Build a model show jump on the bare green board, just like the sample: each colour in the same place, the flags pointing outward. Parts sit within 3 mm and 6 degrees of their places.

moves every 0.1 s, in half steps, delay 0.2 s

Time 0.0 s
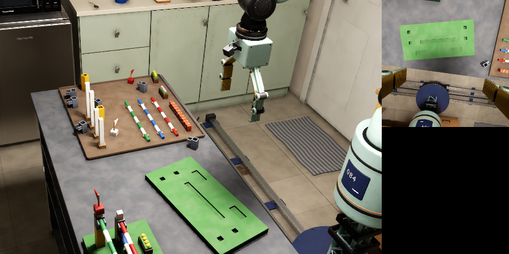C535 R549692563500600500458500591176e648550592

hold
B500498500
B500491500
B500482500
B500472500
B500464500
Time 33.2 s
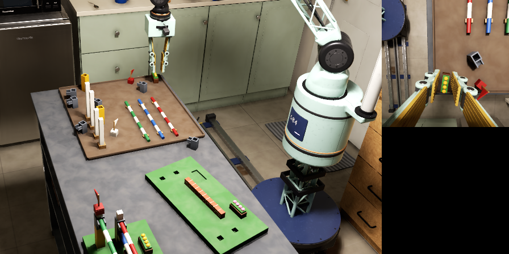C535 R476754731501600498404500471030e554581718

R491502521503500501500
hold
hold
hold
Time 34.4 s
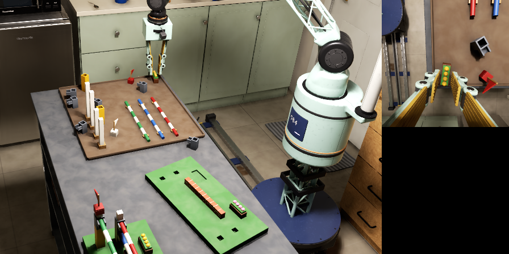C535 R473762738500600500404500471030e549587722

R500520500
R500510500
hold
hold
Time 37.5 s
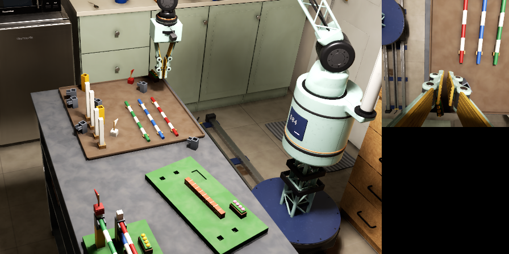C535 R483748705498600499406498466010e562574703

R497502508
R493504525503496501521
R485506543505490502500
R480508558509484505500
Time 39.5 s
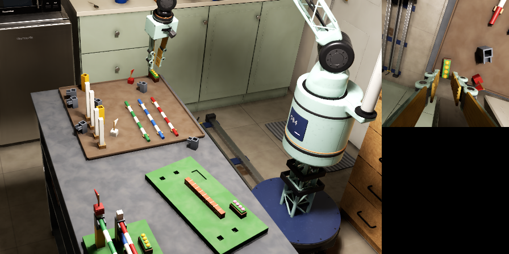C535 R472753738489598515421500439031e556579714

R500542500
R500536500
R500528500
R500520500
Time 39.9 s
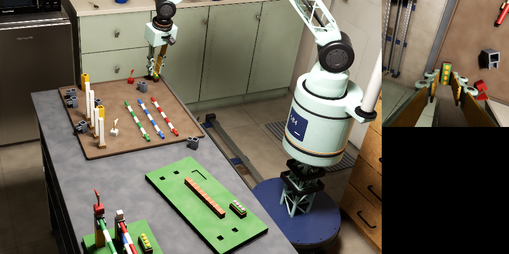C535 R473762738489598516422501438031e551584715

R502510499
R502502499
hold
R500500500500500500479
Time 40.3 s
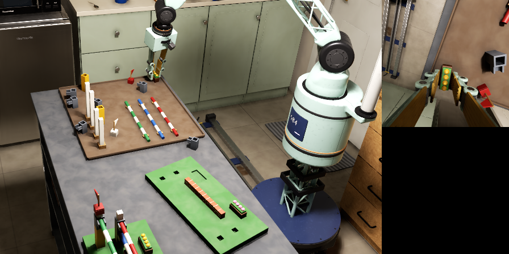C535 R473767738489598516422501438031e548587715

hold
hold
hold
hold
hold
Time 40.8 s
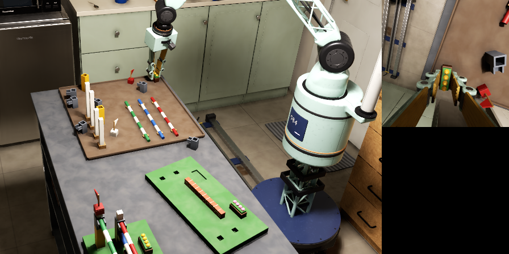C535 R473767738489598516422501438024e548586715

hold
hold
R500484500
R500466500
R501450497
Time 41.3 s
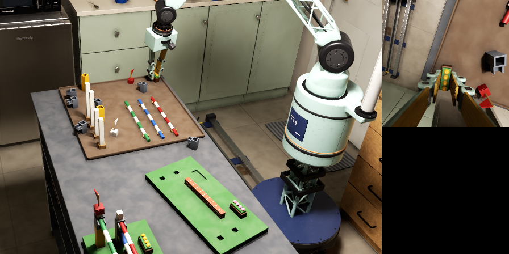C535 R473767738489598516422501438023e548586715

R501444493
R509442475
R516446453
R521456429497500499500
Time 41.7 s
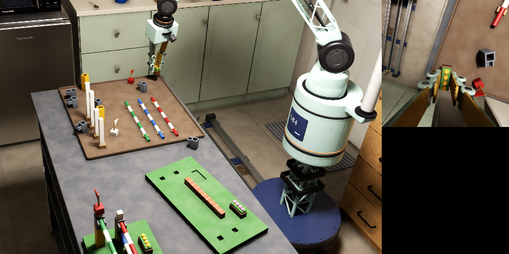C535 R473755736489598516422501438023e554581714

R527466412
R530476402494500496500
R531482399492500497500
R531486399490500496500
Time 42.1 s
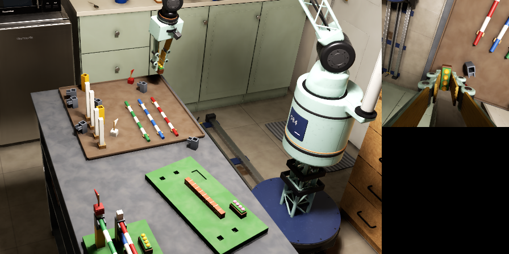C535 R478746720488598515422500438023e563573705

R532490397490500496500
R532494397490500496500
R533498399490500497500
R533498399490500497500
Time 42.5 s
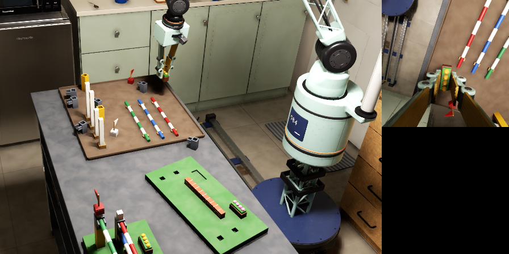C535 R485743697489599511421498438023e568569694

R532500397490500497500
R532502397490500496500
R534502396490500496500
R535504398490498496500
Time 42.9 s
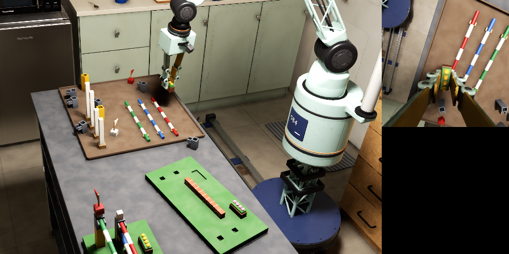C535 R492743675490599507421496439023e573566684

R533504399490498497500
R530506397490500497500
R532504397490500497500
R532506397490500497500
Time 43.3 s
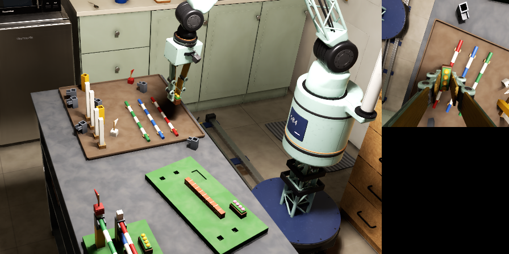C535 R499743652491600503421495439023e576566673

R534506396490500496500
R531508395490500496500
R532508397490500497500
R532510397490500497500
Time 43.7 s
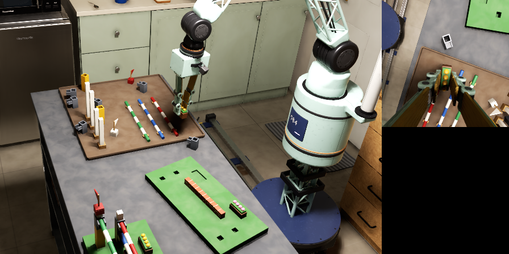C535 R506744630492600499421493439023e579567662

R532510397488498498500
R532510397488498498500
R532510397490500497500
R532514397490500497500
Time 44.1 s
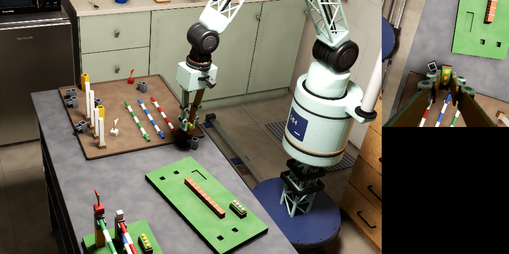C535 R513746607493600494421491439023e581569651

R531518399490500497500
R528518403490500497500
R526520410490500497500
R523524424
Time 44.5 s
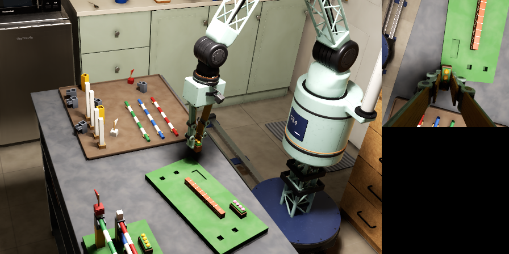C535 R520749585494599490421490440023e583572640

R519524439
R511530459
R506534478
R501526491
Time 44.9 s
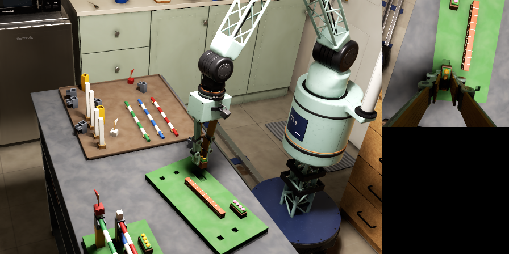C535 R525754570495599488420489440023e584577630

R499520498
hold
hold
R500500500
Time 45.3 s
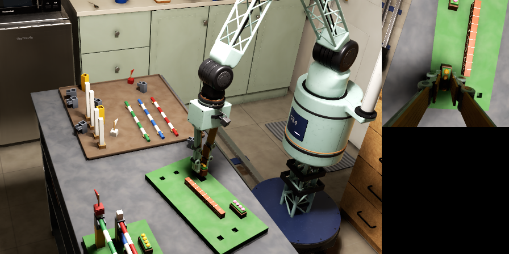C535 R526760568496599487420489440023e581580626

hold
hold
hold
R500502500
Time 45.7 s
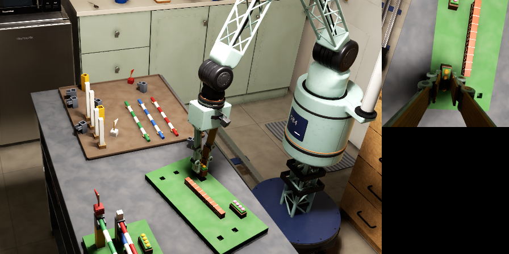C535 R526760568495599487421488440023e581581626

R502506499
R502508499501500502500
R500510500
R501510502
R500512500
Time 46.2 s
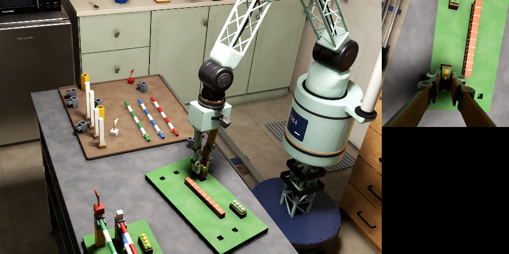C535 R526761568495599487421488440023e581581625

R502510499
R500508500
R499504503
R498502505502500499500
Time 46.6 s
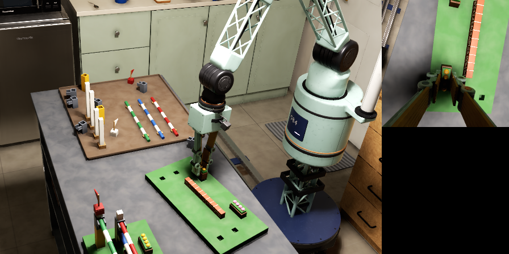C535 R526763568495599487421488440023e580582624

R500502504506500498500
R500504500511500496500
R499506498517500493500
R499506496517500495500
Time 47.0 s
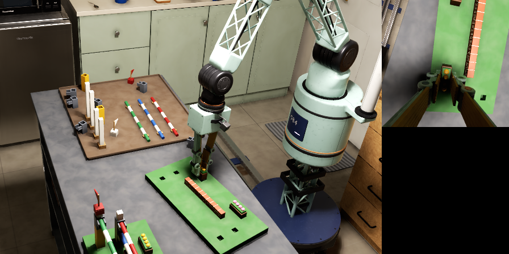C535 R526764569496599490421490440023e579584623

R499508496514500497500
R499510496
hold
R501500502500500500500
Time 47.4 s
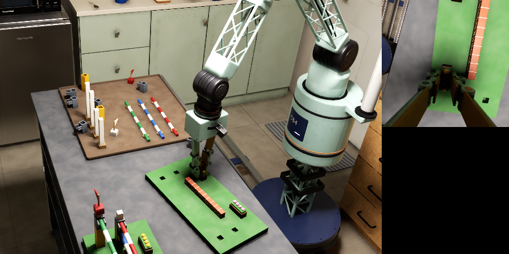C535 R526765568500600501420501439023e578588618

R500500500501500502500
hold
R500500500500500500500
hold
